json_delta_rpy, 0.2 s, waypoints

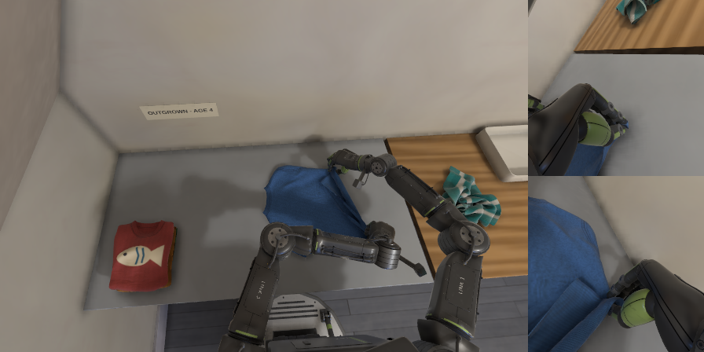R 656 -164 33, 11 12 -99, 71 69 16, 6, tips 14 36 124, 22 56 127, 4 58 125, -13 62 123, -30 64 111. L 365 -263 29, -1 -1 -100, -81 58 0, 0, tips 15 -40 125, 23 -50 126, 7 -49 126, -13 -47 122, -27 -49 109. Base. Camera 181 147 920, 46 -3 -89, -6 -100 0

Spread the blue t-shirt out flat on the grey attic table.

{"right": {"position": {"x": -0.7, "y": -1.1, "z": 0.8}, "rotation": {"roll": -0.1, "pitch": 0.1, "yaw": 0.0}, "grip": 0.42, "thumb": {"thumb_x": 1.3, "thumb_y": -18.1, "thumb_z": 0.1}, "index": {"index_x": -0.9, "index_y": 19.1, "index_z": -2.3}, "middle": {"middle_x": 0.4, "middle_y": 14.6, "middle_z": -0.8}, "ring": {"ring_x": 0.9, "ring_y": 11.3, "ring_z": -0.7}, "little": {"little_x": 1.7, "little_y": 11.0, "little_z": -0.9}}, "left": {"position": {"x": -0.6, "y": -0.1, "z": 0.1}, "rotation": {"roll": 0.0, "pitch": 0.1, "yaw": 0.0}, "thumb": {"thumb_x": 4.4, "thumb_y": -34.6, "thumb_z": -18.0}, "index": {"index_x": -4.3, "index_y": 20.7, "index_z": -10.1}, "middle": {"middle_x": -2.0, "middle_y": 11.5, "middle_z": -6.6}, "ring": {"ring_x": 0.0, "ring_y": 0.1, "ring_z": 0.0}, "little": {"little_x": 0.1, "little_y": 0.0, "little_z": 0.0}}, "base": {"forward": 0.4, "left": 0.0, "turn_left": -0.1}}
